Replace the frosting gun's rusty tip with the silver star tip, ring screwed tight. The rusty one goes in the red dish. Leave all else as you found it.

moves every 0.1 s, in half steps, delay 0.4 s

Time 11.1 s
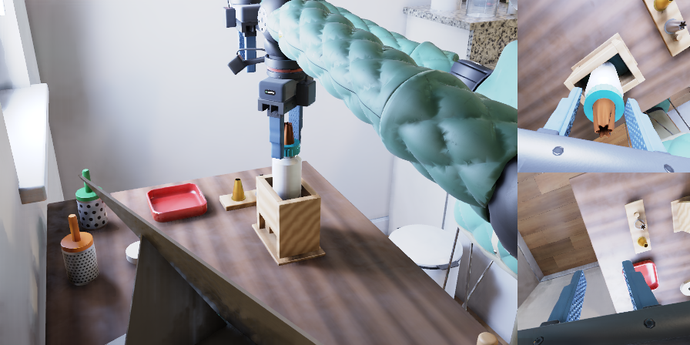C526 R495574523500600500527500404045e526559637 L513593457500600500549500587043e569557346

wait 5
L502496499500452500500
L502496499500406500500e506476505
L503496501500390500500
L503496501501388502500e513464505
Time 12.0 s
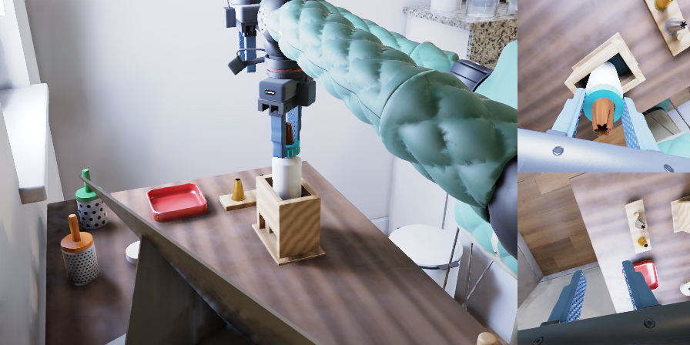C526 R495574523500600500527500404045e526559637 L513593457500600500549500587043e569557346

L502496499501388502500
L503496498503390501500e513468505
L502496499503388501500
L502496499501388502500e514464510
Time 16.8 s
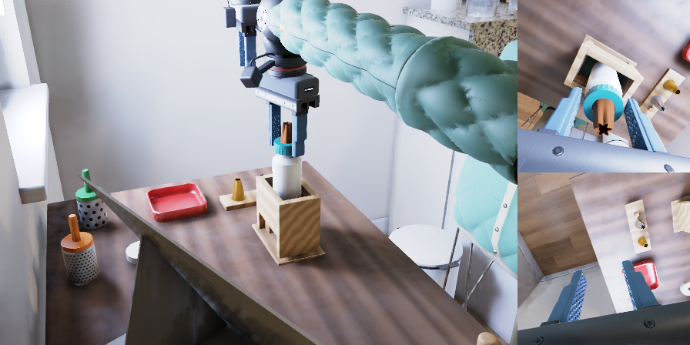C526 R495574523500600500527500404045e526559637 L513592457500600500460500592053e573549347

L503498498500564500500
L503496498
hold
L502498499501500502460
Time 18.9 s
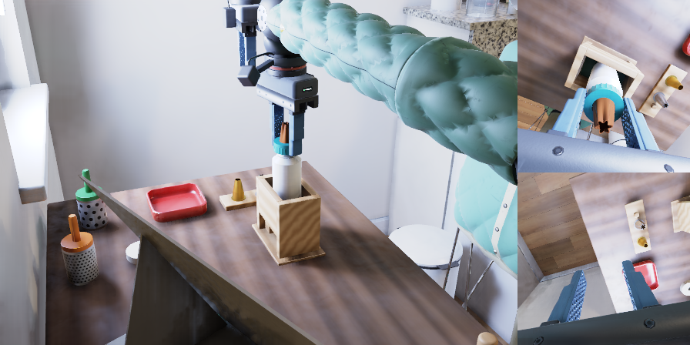C526 R495574523500600500527500404045e526559637 L513592457500600499430501571043e575544348

L502496499501388502500
L502496499499388503500e516460516
L502496499499392503500e518456519
L501496497499390503500e518456522
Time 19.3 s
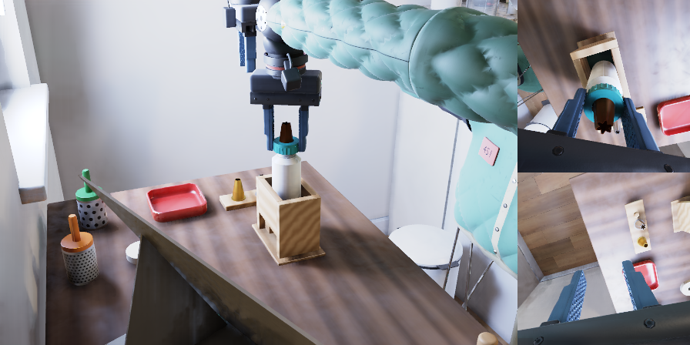C526 R495574523500600500527500404045e526559637 L513592457501600500400501497043e580534350

L501496497499388503500e517454525
L501496497499388503500e518452529
L501496497498388501500e520450532
L501496497498390501500
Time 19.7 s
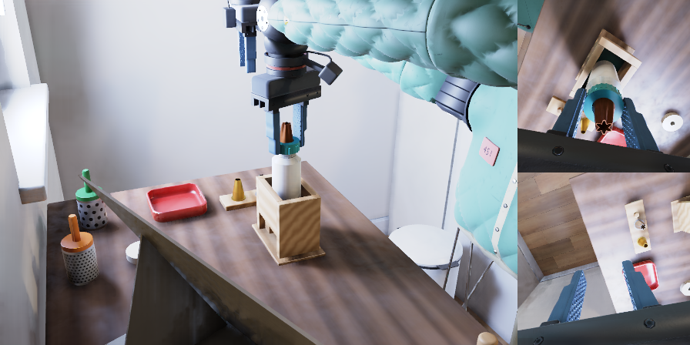C526 R495574523500600500527500404045e526559637 L513592457501600500428501431043e583527353

L501496497498390501500e519450538
L502496496498388501500
L502496496498390501500e521444549
L503496498498390501500
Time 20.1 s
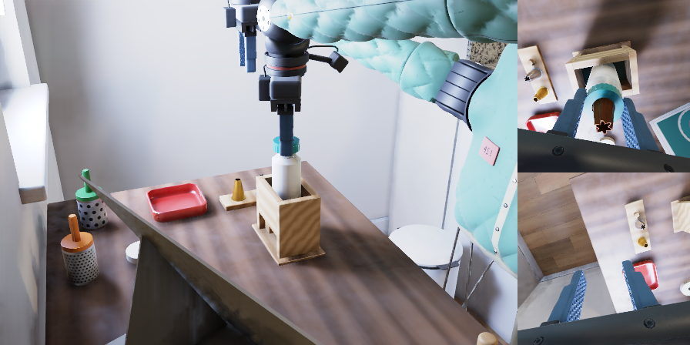C526 R495574523500600500527500404045e526559637 L513591457501600501514500401043e590513359

L503496498498396501510e520448557
L502496499499434503500
hold
hold
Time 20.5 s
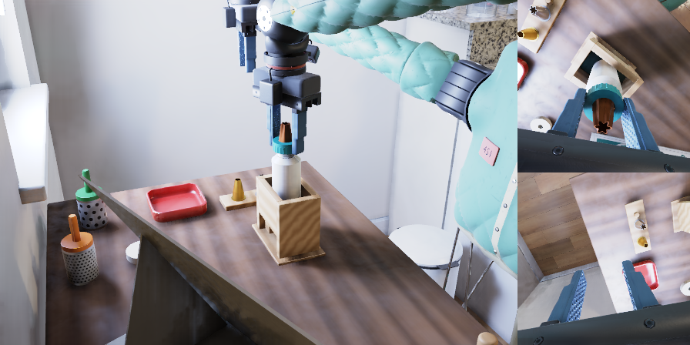C526 R495574523500600500527500404045e526559637 L513591457501600500582500443043e597501369

L502498496500500500500
hold
hold
hold
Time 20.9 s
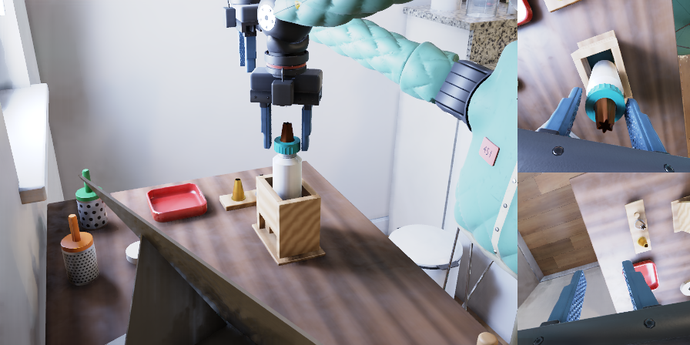C526 R495574523500600500527500404045e526559637 L513591457500600500598500480053e600496373

hold
L503498498500546500500e472530478
L503498498500594500500e459556455
L503500498500610500500
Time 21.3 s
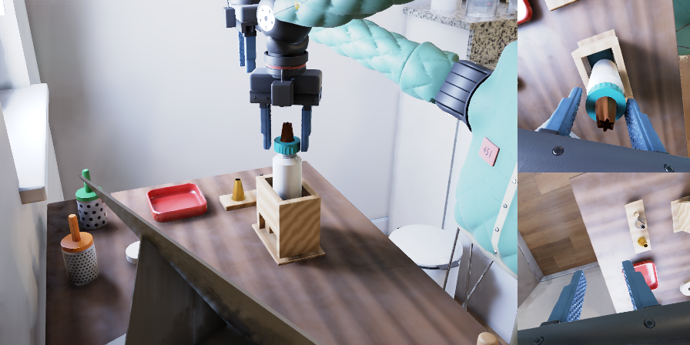C526 R495574523500600500527500404045e526559637 L513591457500600500598500480053e600496373

L502498499500612500500e455566456
L503498501500612500500e458562463
L503498501500612500500e457562466
L504498499500610500500e460560470
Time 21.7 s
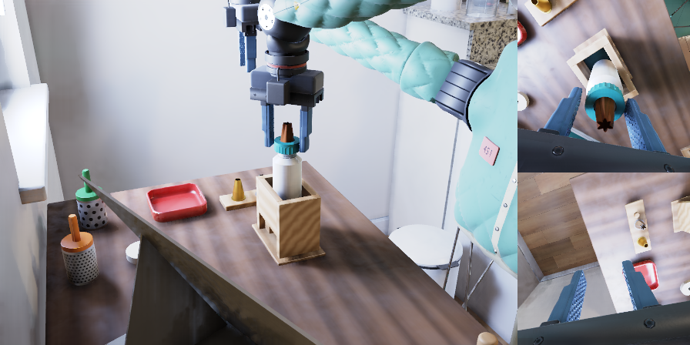C526 R495574523500600500527500404045e526559637 L513591457500600500586500449053e597501368

L503498498500610500500
L503498498500610500500e464558479
L502498499500608500500
L503498501500610500500e465554485
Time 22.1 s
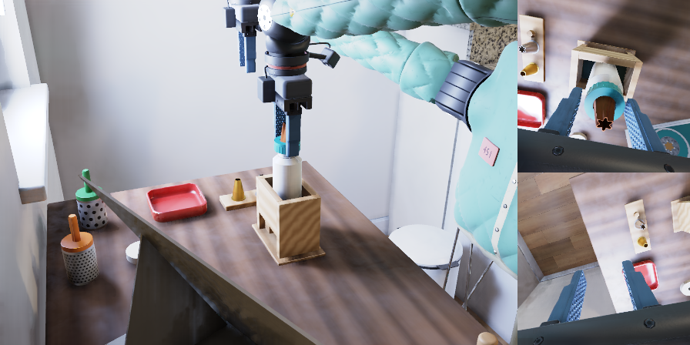C526 R495574523500600500527500404045e526559637 L513591457499600500508500400053e589516357

L502498499500612500500
L503498498500610500500e468554488
L503500498500610500500e470550492
L504498499498610501500
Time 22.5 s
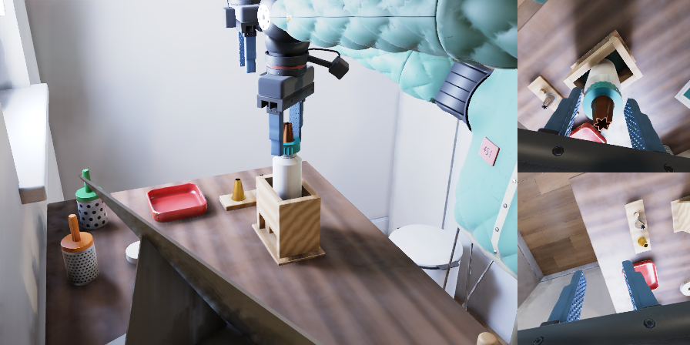C526 R495574522500600500527501404045e526559637 L513591457499600500441500420053e585525353

L503496498498610501500e471548493
L502498499500610500500
L502498499500610500500e473546496
L502500499500612500500
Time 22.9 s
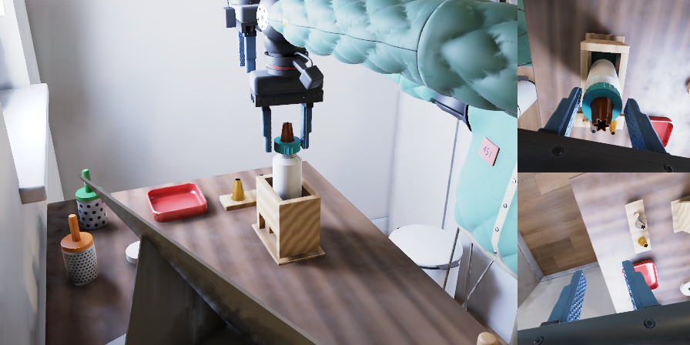C526 R495574523500600500527500404045e526559637 L513591457500600500400500491053e579535349

L504498499500612500500e476546497
L504498499500610500500
L503496498500608500500e478542500
L502498499500610500500
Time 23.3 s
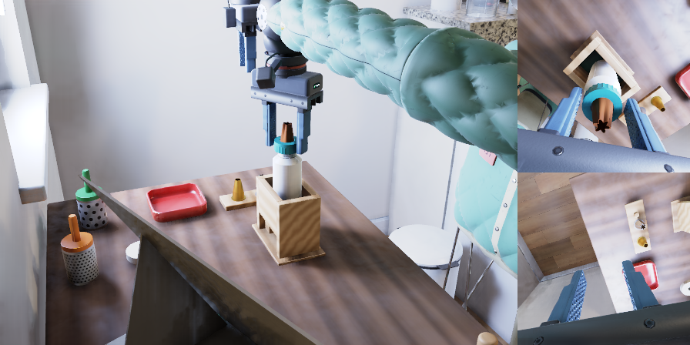C526 R495574523500600500527500404045e526559637 L513591457500600500434500575053e574547347

L502498499500604500500e480540502
L502498499500566500500
L504496499500524500500
L504498499
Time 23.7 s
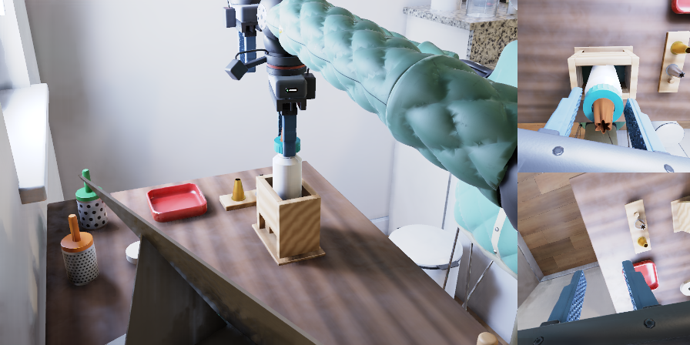C526 R495574523500600500527500404045e526559637 L513591457500600500510500599053e570556346

L503498498501500502460
L502498499501498502460
L502498499500498500460
L502498499500500500490
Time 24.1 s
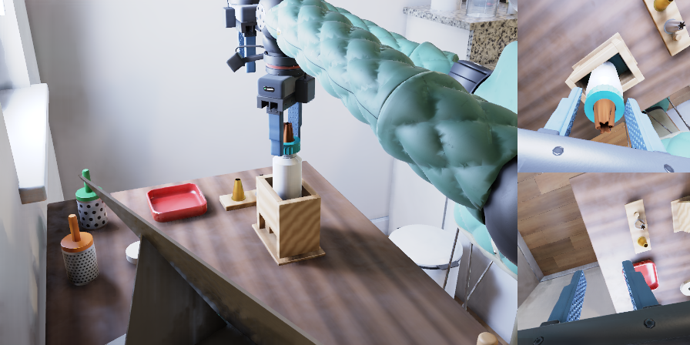C526 R495574523500600500527500404045e526559637 L513591457500600500549500587053e569558347

L503498498500492500490
L503498498500454500490
L502498499500412500500e507476503
L502498499500392500500
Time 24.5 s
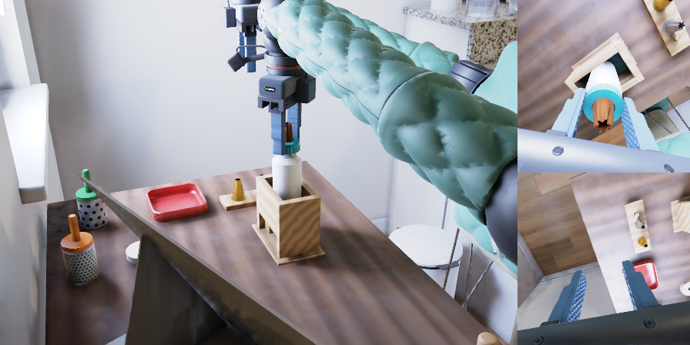C526 R495574523500600500527500404045e526559637 L513591457500600500548500588043e569558346

L504498499500390500500e512466504
L502498499500390500500
L502496499501388502500e515466507
L502496499501390502500e516462509
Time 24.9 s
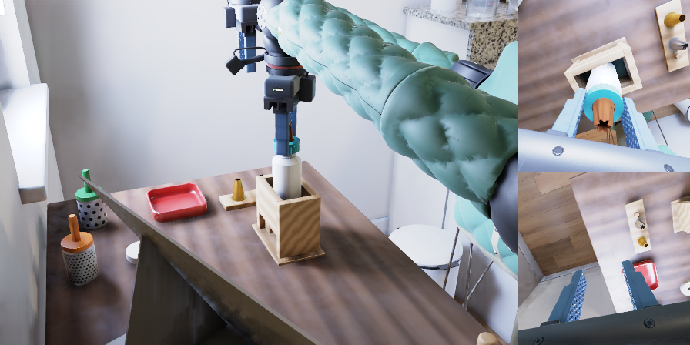C526 R495574522500600500527500404045e526559637 L513591457500600500506500600043e571553347

L502496499501390502500
L502496499501390502500e511466509
L502496499501390502500e513462513
L502496499501388502500e515460514
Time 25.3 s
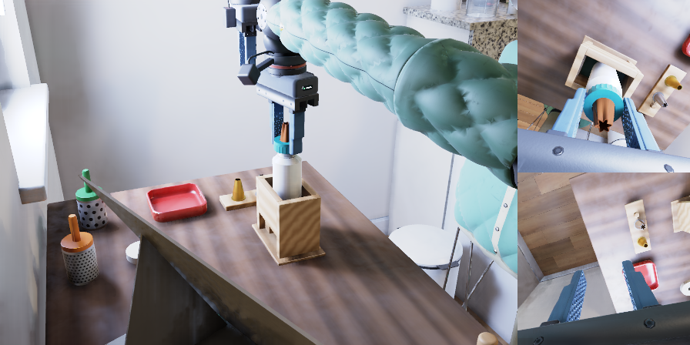C526 R495574523500600500527500404045e526559637 L513591457500600500430500571043e575544348

L502496499501390502500
L502496499501390502500e514462517
L502496499500388500500e518454522
L502496499498392501500
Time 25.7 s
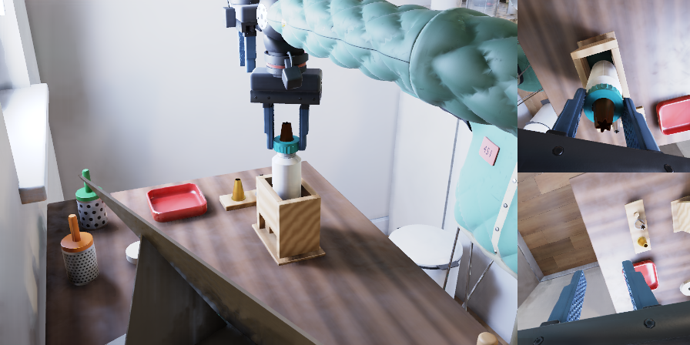C526 R495574523500600500527500404045e526559637 L513591457500600500400500495043e580535350

L502496499498390501500e517454525
L501498497501390502500
L501498497499386503500e519452531
L501498497498390501500e518448536
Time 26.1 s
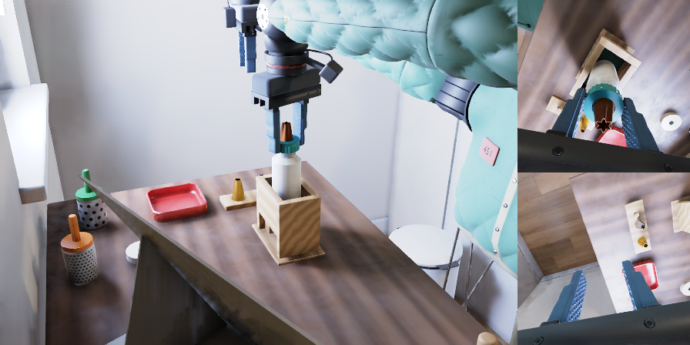C526 R495574523500600500527500404045e526559637 L513591457501600500428501430043e583527352

L501498497500390500500e519448538
L502498496500390500500
L503498498500390500500e521450544
L503498498500388500500
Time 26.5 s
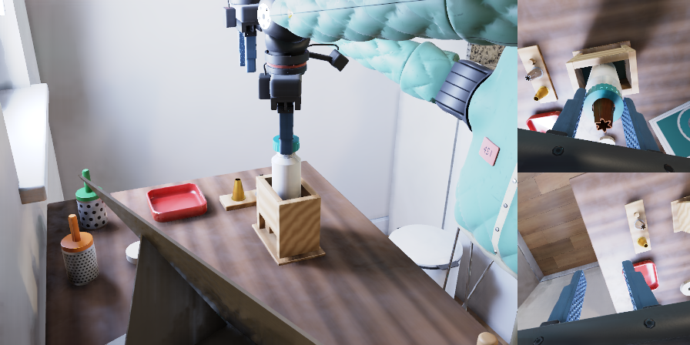C526 R495574523500600500527500404045e526559637 L513591457500600500514500401043e590513359

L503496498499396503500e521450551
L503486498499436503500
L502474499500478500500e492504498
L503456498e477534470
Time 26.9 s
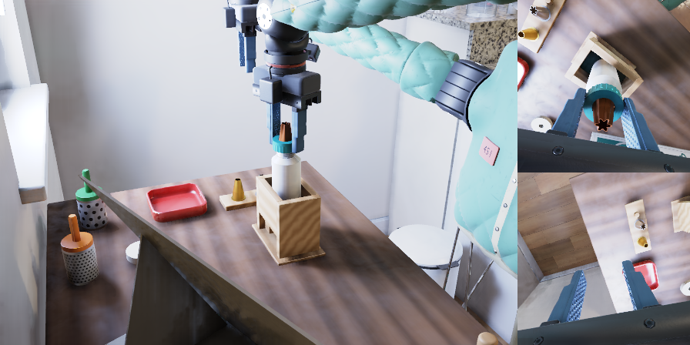C526 R495574523500600500527500404045e526559637 L513591457501600500583500444043e597501368

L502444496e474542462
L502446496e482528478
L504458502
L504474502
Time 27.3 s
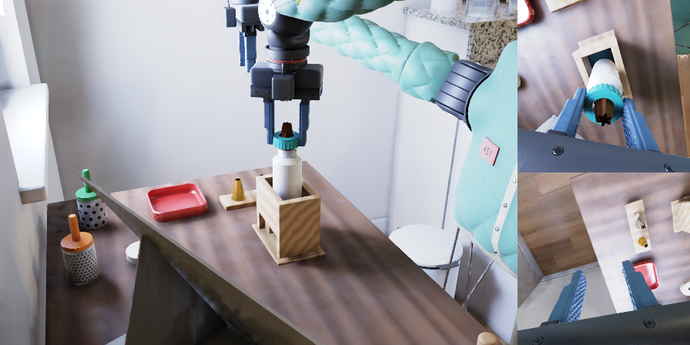C526 R495573523500600500527500404045e526559637 L513588457500600500598500480043e600497371

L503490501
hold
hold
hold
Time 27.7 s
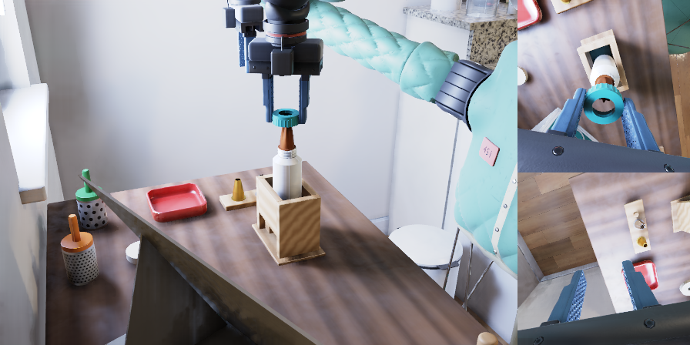C526 R495574522500600501527501404045e526559637 L513577457500600500598500480043e599502366

hold
R510496479 L512496479
R516498453 L523496455
R524500423500498500500 L532496427e536520451
